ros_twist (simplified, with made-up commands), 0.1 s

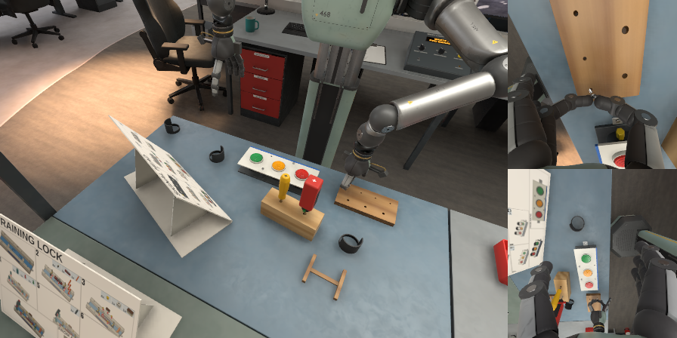R 445 -276 317, 0 0 -100, -100 -1 0, 126, tips 0 -73 145, 23 71 147, 0 71 147, -23 71 147. L 445 210 36, 0 -1 -100, 97 -26 0, 1, tips 0 12 129, 23 -87 140, 0 -7 130, -23 -89 140. Base. Camera 1144 155 759, -62 -28 -73, -44 90 2

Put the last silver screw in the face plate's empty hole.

right_twist: {linear: {x: 0.000, y: 0.000, z: 0.000}, angular: {x: 0.00, y: 0.00, z: 0.00}}
right_gripper: {position: 0.126}
right_thumb: {thumb_x: 0.000, thumb_y: 0.000, thumb_z: 0.000}
right_index: {index_x: 0.000, index_y: 0.000, index_z: 0.000}
right_middle: {middle_x: 0.000, middle_y: 0.000, middle_z: 0.000}
right_ring: {ring_x: 0.000, ring_y: 0.000, ring_z: 0.000}
left_twist: {linear: {x: 0.001, y: -0.108, z: 0.097}, angular: {x: 0.00, y: 0.00, z: 0.00}}
left_gripper: {position: 0.000}
left_thumb: {thumb_x: 0.000, thumb_y: 0.000, thumb_z: 0.000}
left_index: {index_x: 0.000, index_y: 0.019, index_z: 0.010}
left_middle: {middle_x: 0.000, middle_y: 0.000, middle_z: 0.000}
left_ring: {ring_x: 0.000, ring_y: 0.000, ring_z: 0.000}
cmd_vel: {linear: {x: 0.000, y: 0.000}, angular: {z: 0.00}}
